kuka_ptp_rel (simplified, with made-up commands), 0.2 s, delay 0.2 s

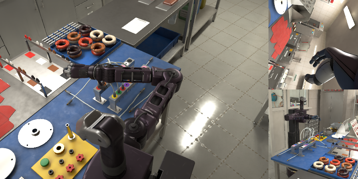R joints 91 101 -86 128 29 -19 -3, 482 -365 356, 86 -40 -31, 48 83 27, 28, tips 13 19 104, 20 60 105, 5 59 105, -8 33 56, -18 32 50. Torso joints 749. Base. Camera -123 230 1077, 30 -62 -73, -90 -43 0

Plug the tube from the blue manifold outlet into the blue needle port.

PTP_REL {A1 -1.16, A2 -2.29, A3 1.90, A4 1.33, A5 3.90, A6 -8.60, A7 -0.07}
